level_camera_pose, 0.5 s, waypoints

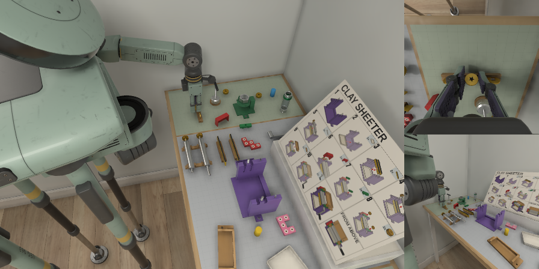R -38 842 817, 0 100 0, -20 0 98, 28. Base. Camera 877, -1 79 62, 100 1 0
R490711454500600500480500598028 B500500500

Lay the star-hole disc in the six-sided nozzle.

R492712454500600500480500598026
